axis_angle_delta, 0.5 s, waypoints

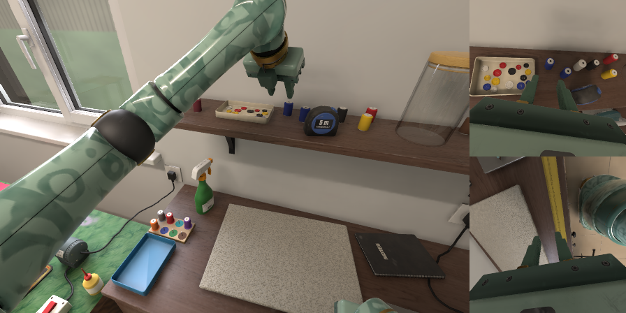R 316 -119 935, 24 1 -97, -97 -1 -24, 29. L 647 80 1319, 64 -15 -75, -23 -97 1, 37. Base. Head 18 34. Camera 125 28 1475, 79 26 -56, 31 -95 0

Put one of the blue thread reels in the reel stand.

right position: 0.0 0.0 0.0
left position: 4.3 -0.9 -2.0; rotation: -0.05 -0.96 0.28 0.8
base: 0.0 0.0 0.0
head: -0.1 0.1
